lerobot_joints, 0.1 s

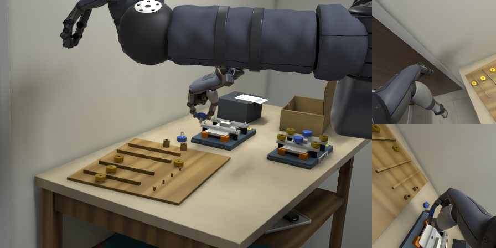R joints 38 79 -60 102 38 -42 38, 517 -487 99, 5 -27 -96, 100 4 4, 12, tips 14 28 124, 15 65 125, 7 45 63, -10 42 56, -22 42 51. L joints 86 12 -67 86 49 -97 62, 611 -3 358, 0 0 -100, -100 0 0, 96, tips 15 12 123, 21 -106 124, 4 -106 125, -13 -107 122, -28 -104 102. Torso joints 750. Base. Camera 72 1142 578, 28 -92 -29, -95 -30 6
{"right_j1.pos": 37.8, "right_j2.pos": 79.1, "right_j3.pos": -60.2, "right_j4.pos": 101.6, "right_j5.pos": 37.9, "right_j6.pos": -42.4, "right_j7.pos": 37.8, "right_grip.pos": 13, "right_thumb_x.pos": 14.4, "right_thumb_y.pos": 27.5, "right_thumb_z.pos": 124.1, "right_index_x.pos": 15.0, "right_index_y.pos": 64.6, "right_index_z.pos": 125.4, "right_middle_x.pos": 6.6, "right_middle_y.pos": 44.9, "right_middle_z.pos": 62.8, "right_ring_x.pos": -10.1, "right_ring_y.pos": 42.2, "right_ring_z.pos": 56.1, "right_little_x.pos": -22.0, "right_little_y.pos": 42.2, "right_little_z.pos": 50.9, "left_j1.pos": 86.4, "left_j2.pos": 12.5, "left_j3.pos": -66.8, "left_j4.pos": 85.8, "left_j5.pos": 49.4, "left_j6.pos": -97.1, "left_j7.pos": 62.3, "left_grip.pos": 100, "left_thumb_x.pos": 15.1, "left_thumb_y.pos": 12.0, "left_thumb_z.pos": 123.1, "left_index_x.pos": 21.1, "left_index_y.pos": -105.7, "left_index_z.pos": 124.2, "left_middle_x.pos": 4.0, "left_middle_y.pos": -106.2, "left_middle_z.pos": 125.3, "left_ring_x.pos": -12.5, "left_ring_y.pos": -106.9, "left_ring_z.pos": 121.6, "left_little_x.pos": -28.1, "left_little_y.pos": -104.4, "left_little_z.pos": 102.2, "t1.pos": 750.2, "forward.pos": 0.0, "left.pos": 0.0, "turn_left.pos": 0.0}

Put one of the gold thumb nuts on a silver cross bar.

{"right_j1.pos": 37.6, "right_j2.pos": 73.8, "right_j3.pos": -60.5, "right_j4.pos": 105.1, "right_j5.pos": 24.0, "right_j6.pos": -52.9, "right_j7.pos": 41.9, "right_grip.pos": 0, "right_thumb_x.pos": 15.2, "right_thumb_y.pos": 38.4, "right_thumb_z.pos": 121.3, "right_index_x.pos": 16.5, "right_index_y.pos": 54.0, "right_index_z.pos": 122.6, "right_middle_x.pos": 6.5, "right_middle_y.pos": 44.4, "right_middle_z.pos": 63.5, "right_ring_x.pos": -10.5, "right_ring_y.pos": 41.6, "right_ring_z.pos": 56.8, "right_little_x.pos": -21.7, "right_little_y.pos": 42.2, "right_little_z.pos": 50.8, "left_j1.pos": 86.4, "left_j2.pos": 12.5, "left_j3.pos": -66.8, "left_j4.pos": 85.8, "left_j5.pos": 49.4, "left_j6.pos": -97.1, "left_j7.pos": 62.3, "left_grip.pos": 100, "left_thumb_x.pos": 15.1, "left_thumb_y.pos": 12.0, "left_thumb_z.pos": 123.1, "left_index_x.pos": 21.1, "left_index_y.pos": -105.7, "left_index_z.pos": 124.2, "left_middle_x.pos": 4.0, "left_middle_y.pos": -106.2, "left_middle_z.pos": 125.3, "left_ring_x.pos": -12.5, "left_ring_y.pos": -106.9, "left_ring_z.pos": 121.5, "left_little_x.pos": -28.1, "left_little_y.pos": -104.4, "left_little_z.pos": 102.2, "t1.pos": 750.2, "forward.pos": 0.0, "left.pos": 0.0, "turn_left.pos": 0.0}
